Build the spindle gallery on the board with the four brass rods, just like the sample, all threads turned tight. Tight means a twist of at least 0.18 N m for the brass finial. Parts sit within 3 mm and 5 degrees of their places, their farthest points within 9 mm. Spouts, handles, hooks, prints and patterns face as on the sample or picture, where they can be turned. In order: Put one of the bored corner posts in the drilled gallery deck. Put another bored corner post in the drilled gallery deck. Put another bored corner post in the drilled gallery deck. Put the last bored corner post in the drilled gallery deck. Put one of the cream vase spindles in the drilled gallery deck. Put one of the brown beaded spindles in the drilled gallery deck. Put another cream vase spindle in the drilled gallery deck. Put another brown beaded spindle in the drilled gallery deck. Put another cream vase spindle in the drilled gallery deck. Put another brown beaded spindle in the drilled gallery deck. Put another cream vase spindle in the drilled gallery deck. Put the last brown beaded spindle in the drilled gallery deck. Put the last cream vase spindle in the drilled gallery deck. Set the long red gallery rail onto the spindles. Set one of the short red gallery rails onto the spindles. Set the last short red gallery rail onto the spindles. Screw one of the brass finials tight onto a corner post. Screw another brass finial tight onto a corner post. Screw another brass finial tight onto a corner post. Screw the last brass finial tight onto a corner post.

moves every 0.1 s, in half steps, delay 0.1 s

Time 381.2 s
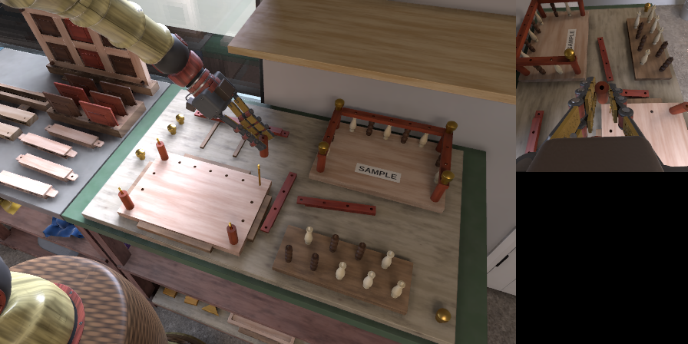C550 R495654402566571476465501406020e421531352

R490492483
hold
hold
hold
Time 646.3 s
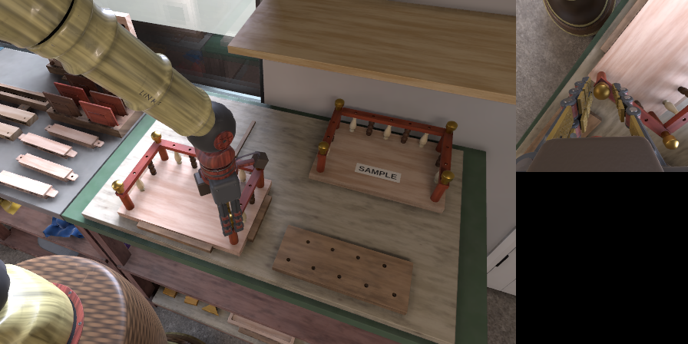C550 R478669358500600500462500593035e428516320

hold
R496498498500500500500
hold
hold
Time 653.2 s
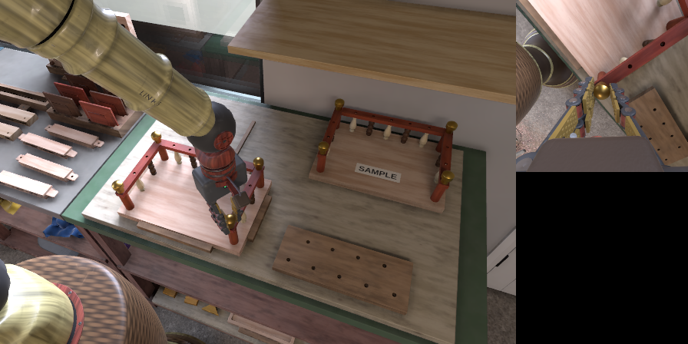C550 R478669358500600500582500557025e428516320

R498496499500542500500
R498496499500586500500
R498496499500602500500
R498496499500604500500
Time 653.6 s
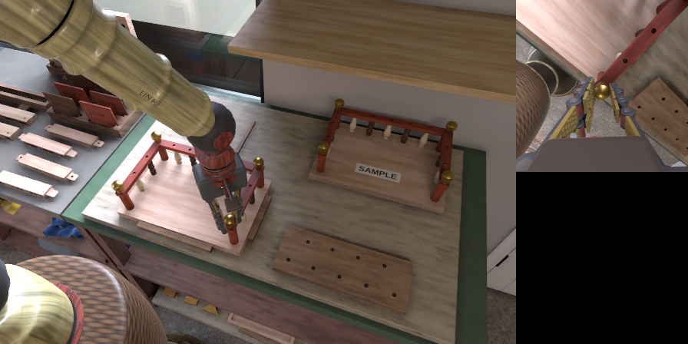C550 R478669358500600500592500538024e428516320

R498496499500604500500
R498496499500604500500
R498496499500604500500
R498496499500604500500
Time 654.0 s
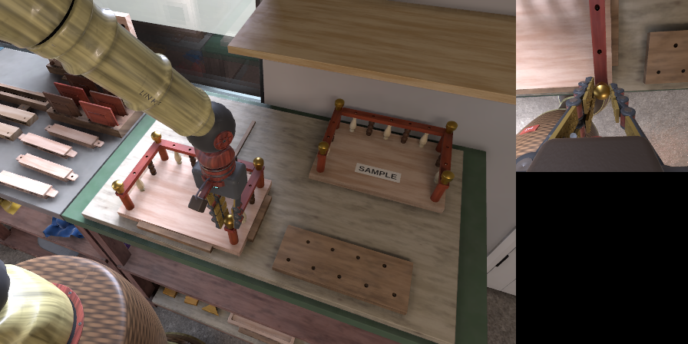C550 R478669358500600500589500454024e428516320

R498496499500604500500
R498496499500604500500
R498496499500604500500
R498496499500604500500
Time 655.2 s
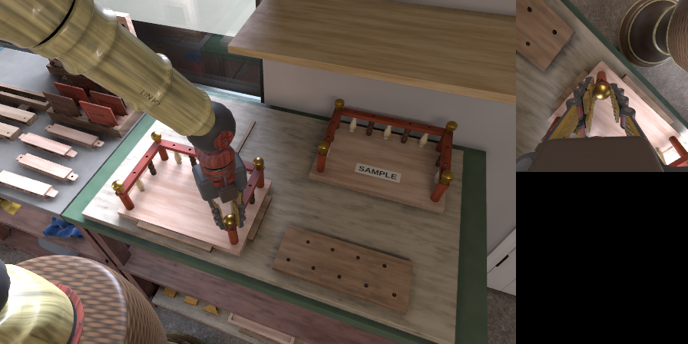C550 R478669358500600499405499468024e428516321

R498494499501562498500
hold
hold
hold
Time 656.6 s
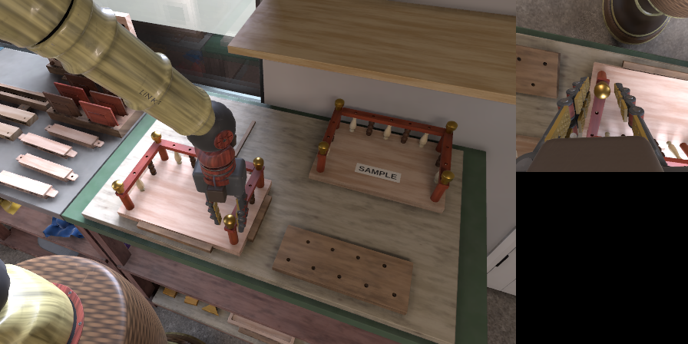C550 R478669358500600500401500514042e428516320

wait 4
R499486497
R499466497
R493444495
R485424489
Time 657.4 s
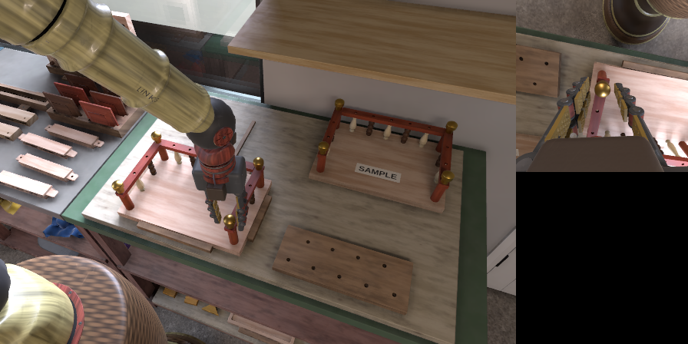C550 R478666358500600500401500514042e426515319

R474422479
R458436465
R457454463
R468470472
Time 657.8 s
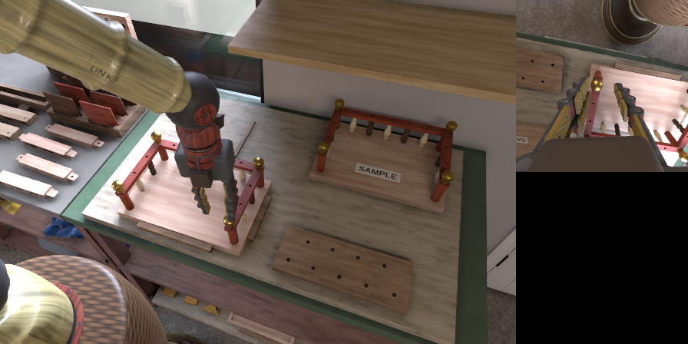C550 R473652354500600500401500514042e414508309

R483484484
hold
R499498497
hold
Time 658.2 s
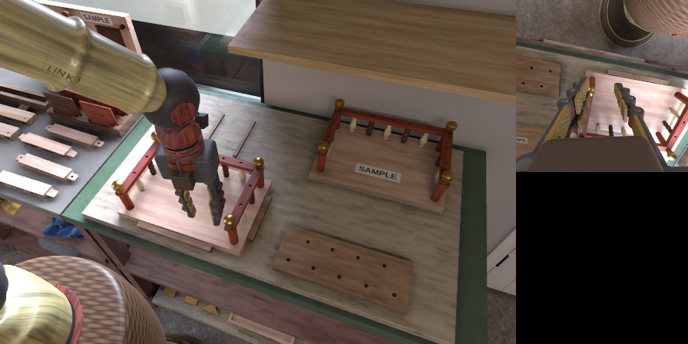C550 R468648350500600500401500514042e408506305

hold
hold
hold
hold
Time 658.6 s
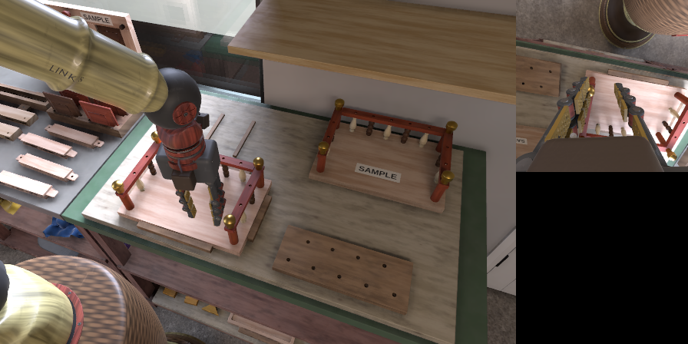C550 R468648350500600500401500514042e408506305

hold
hold
hold
hold
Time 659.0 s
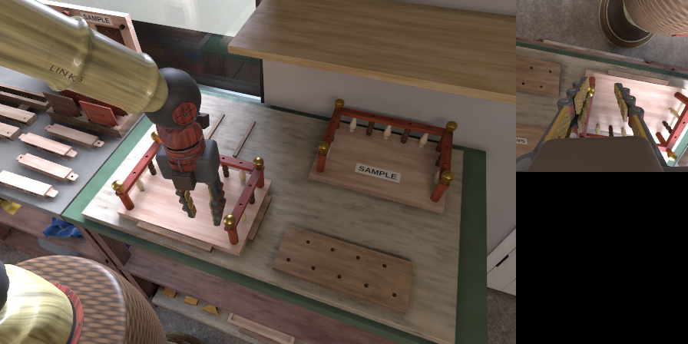C550 R468648350500600500401500514042e408506305

hold
hold
hold
hold
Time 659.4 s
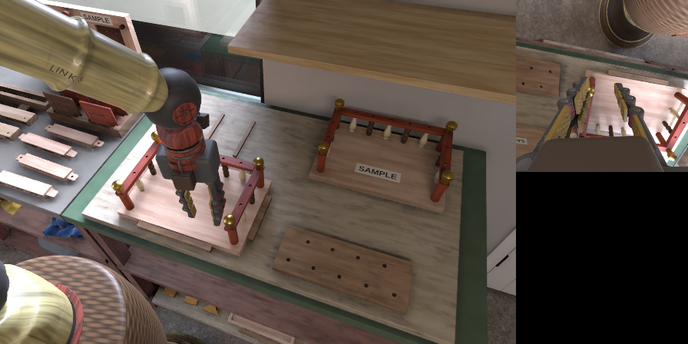C550 R468648350500600500401500514042e408506305

done
